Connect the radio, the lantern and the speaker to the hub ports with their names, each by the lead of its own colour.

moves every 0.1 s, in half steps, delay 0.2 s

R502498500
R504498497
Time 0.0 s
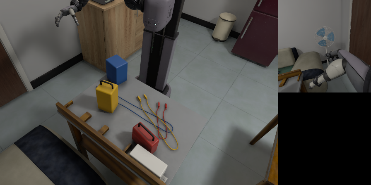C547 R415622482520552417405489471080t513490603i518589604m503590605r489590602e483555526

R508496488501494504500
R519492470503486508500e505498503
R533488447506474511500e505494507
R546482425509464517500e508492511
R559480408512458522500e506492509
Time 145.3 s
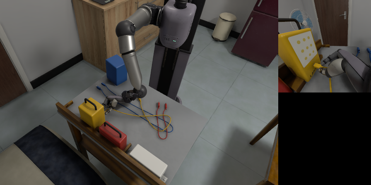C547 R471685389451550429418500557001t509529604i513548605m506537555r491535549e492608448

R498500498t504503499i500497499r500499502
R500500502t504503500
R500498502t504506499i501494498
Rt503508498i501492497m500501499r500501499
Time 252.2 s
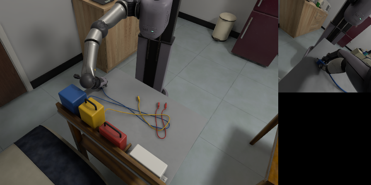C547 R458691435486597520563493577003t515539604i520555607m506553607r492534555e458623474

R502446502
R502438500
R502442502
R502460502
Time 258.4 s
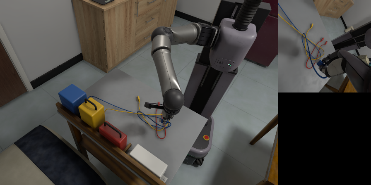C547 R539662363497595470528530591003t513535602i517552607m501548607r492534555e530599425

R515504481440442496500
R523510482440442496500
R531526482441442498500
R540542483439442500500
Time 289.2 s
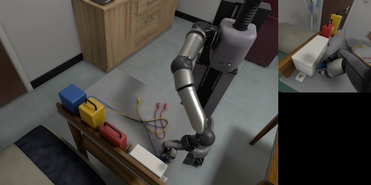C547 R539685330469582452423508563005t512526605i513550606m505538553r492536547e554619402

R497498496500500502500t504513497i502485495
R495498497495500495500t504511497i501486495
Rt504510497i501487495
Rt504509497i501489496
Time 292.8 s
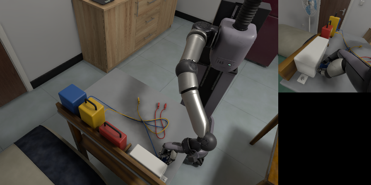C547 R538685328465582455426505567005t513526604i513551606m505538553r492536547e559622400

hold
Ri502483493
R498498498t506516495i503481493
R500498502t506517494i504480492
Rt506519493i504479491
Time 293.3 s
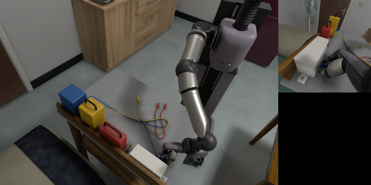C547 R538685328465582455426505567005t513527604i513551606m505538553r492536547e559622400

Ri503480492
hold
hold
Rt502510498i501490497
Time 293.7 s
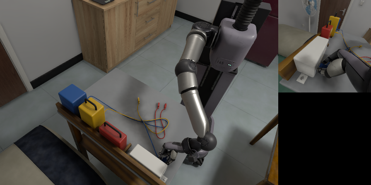C547 R538685328465582455426505567005t514526605i513550606m505538552r492536547e558621400

Rt500499500i500499500
Rt500499500i500501500
Rt501498500i500502500
Rt501497499i500503499
Rt500494499i499508499m500500502r500499502
Rt500494500i500506500m500497504r500499504
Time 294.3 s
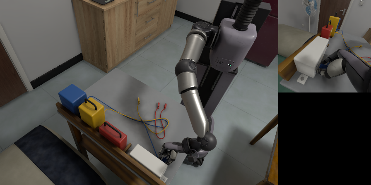C547 R538685328465582455426505567008t513524605i513552606m505538552r492536547e558621400

Rt500495500i500503500m500500504r500499505
Rt500497500m500499506r500499505
Rt500498500m500500505r500499504
Rt500500501m500500504
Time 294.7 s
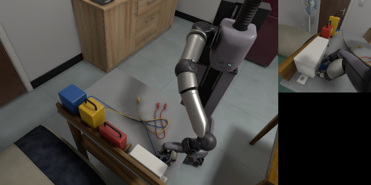C547 R538685328465582455426505567016t513519604i513559606m505536556r492535551e558621400

Rt500501501m500500502
Rt500502500m500500502
hold
R503498504m500501501
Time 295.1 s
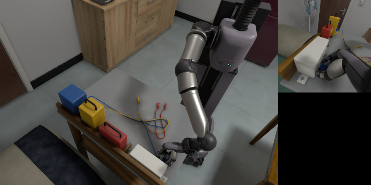C547 R538685328465582454426505567017t513518605i513558606m505536561r492534555e558621400

R507498507
R510498512t500501500
R513498516t500502500
R514498520
R516498522t500501500
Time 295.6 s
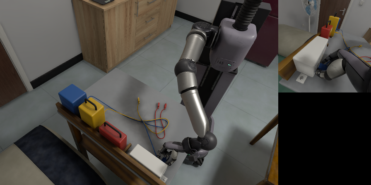C547 R539685329465582454426505567016t513519604i513558606m505537562r492534555e557621400

R516498522
R516498522
R513498516
hold
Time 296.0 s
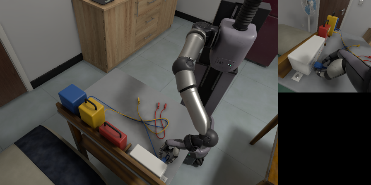C547 R541685332465582454426505567014t513521604i513558606m505537562r492534555e555619401

hold
hold
hold
Rt500505500i500494500
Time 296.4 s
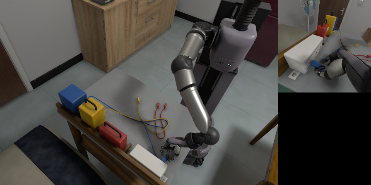C547 R542685334465582454426505567014t513521604i513558606m505537562r492534555e554619402

R503500504498498502500
R503500504499494504500i500494500
R503500504499492506500t500504500i501494500
R503498504499492506500t500504500
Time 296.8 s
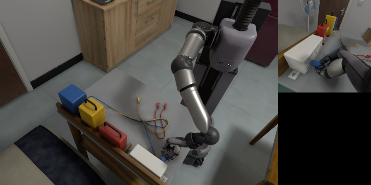C547 R542685334464581454425505566008t513525604i513553606m505537563r492534555e554619402

R503498504499494506500t499504500i500498500
R503498504501494504500t500508498i501490497m500500499
R503498504501494504500t501516494i503482493m500500497r500500498
R503498504501494504500t501515494i503482493
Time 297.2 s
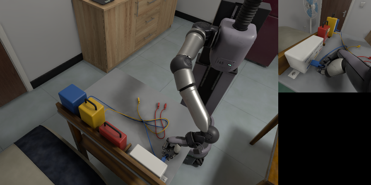C547 R542685335464580452423503563003t513528605i513550606m505537563r492534555e553618402

R502498502499494504500t501511496i502488495m500500497r500500497
R504498499499498504500t500508498i501490497m500500497
R502498498498502502500t500505499i501493498r500500498
R501498496500504502500t500503499i501496499m500500497r500500498
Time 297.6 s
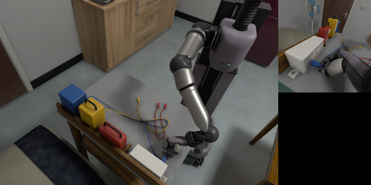C547 R542685335464579451420501561000t514530604i514546605m505537559r492534552e552618403

R499498496500504500500i501495499r500501498
Rt500504499m500500499r500501499
R500500500500502500500t500503500i500496499m500500501r500501501
R500500500t500501500i500498499m500500503r500500502
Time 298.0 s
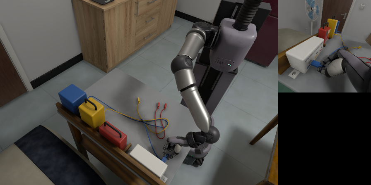C547 R543685334462579452422500562000t513529604i514547606m505537556r492534550e553618402

Rm500500504r500499503
R500498500r500499503
Rm500500502
hold
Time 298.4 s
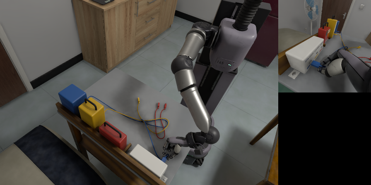C547 R542685334462579452422500563001t512529604i513548606m505537559r492534552e554618402

Rm500500501r500500501
hold
R500498498500502500500
R499498496500504500500
R499498494
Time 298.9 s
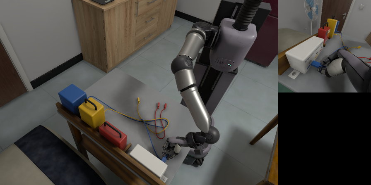C547 R542685334462579452422500563001t512529604i513548606m505537561r492534554e554618402

R497500492500504500500
R497500492
hold
R499498494498502500500
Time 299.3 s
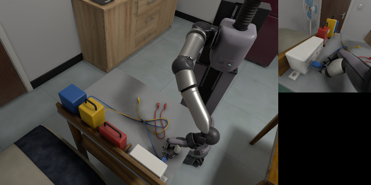C547 R542685334461579453423500564001t511529604i513548606m505537561r492534554e555619402

hold
hold
hold
hold
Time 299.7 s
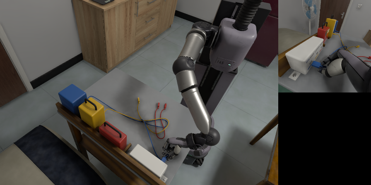C547 R542685334460579453424501565001t511529604i513548606m505537561r492534554e555619401

R497500494503500504500
R499500494503500506500
R499500494505500507500
R501498494505500507500
R499498494505500507500
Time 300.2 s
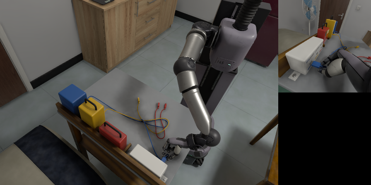C547 R542685334459579455425498566000t511529604i513548606m505537561r492534554e556620401

R499500494506500509500
R499500494506500509500
R501500494506500509500
R499500494505502507500
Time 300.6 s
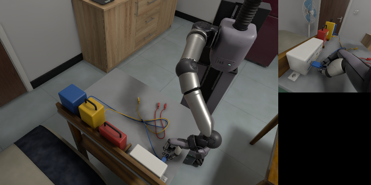C547 R542685333455579458425493566000t511530604i513548606m505537561r492534554e559621400

R499500494505502507500
hold
hold
hold
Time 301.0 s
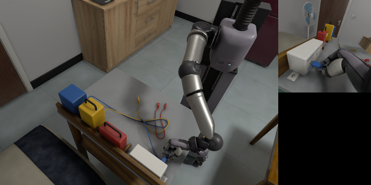C547 R542685333452578461426487566000t511530604i513548606m505537561r492534554e562622399

hold
R499498494500502500500
R499498492498504498500
R497500492498506498500
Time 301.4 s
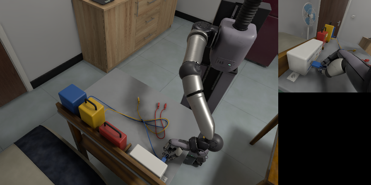C547 R542685333451578461426487566000t511530604i513549606m505537561r492534554e563623398

R496500490497508496500
R494500491497508496500
R494500491498508498500
hold
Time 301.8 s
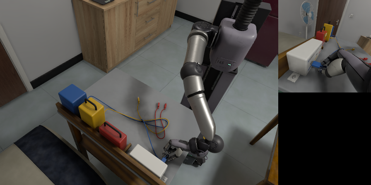C547 R542685333451579463429488569000t510530604i513549606m505537561r492534554e564623398

R497500492498502500500
hold
hold
Rt503505499i502490497
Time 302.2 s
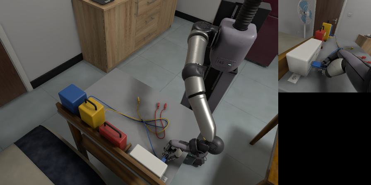C547 R542685333450579464431489572001t510530604i513550606m505537561r492534554e566624398

Rt503510497i503484495m500500498r500500498
Rt503516495i504479492m500500497
Ri504479492r500500498
Rt503514495i503481493m500500497r500500498
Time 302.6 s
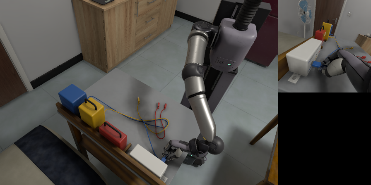C547 R542685333450579464431490572000t511531604i513550606m506537560r492534553e566624398

Rt504508497i503485495r500500498
R495500493498498500500t503505499i501487496m500500497r500500498
R494500491t501502499i498489496r500500498
Rt502502499i500492497r500501498
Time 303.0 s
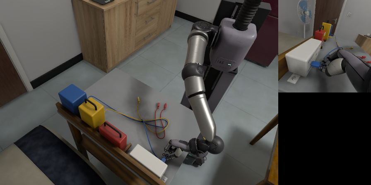C547 R542685333450579464431490572000t512534603i516548607m506537556r492534551e566624398

R495498495498498498500t502502500i501493498r500501499
R495498495498496498500t503501500i501494498m500500502r500501501
R495500493i501495498m500500503r500500502
Ri501495499m500500503r500500503
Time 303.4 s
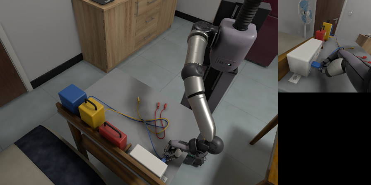C547 R542685332451579463430490571000t510532604i513547606m506537555r492535549e565624398

R497500494498498500500t503500500m500500503
Ri501495499r500499502
Rt502500501m500500502
Rr500500501
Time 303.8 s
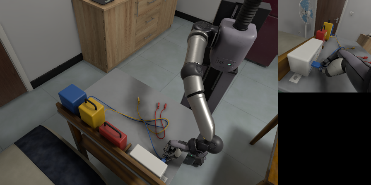C547 R541685332452579462429491570000t510532604i513547606m506537559r492535552e564624398

Rr500500501
Rm500500501
Rr500500501
hold
R495500493
hold
hold
R495500493
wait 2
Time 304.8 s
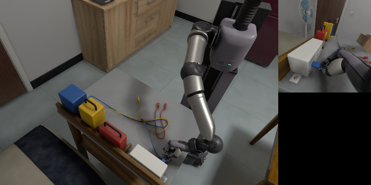C547 R541685332452579461429491570000t510532604i513547606m506537561r492534554e564624398

R497500496
R500498498
R500498502
R503498504
R503498504
hold
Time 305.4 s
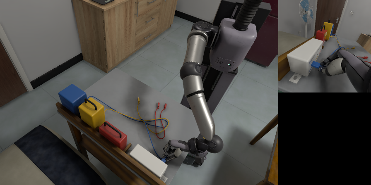C547 R542685332452579461429491570000t510532605i513547606m506537561r492534554e564623398

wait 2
Ri500497499
Rt502497500i500501500m500500501r500500501
Rt501494500i499507500
Rt501493500i499508499m500500501
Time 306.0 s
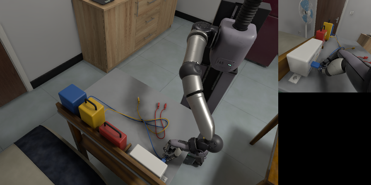C547 R542684332452579461429491570000t511531605i513547606m506537561r492534554e563623398

Rt501493500i499508499
Rt501496500i500504500
Rt501499500i500502500
hold
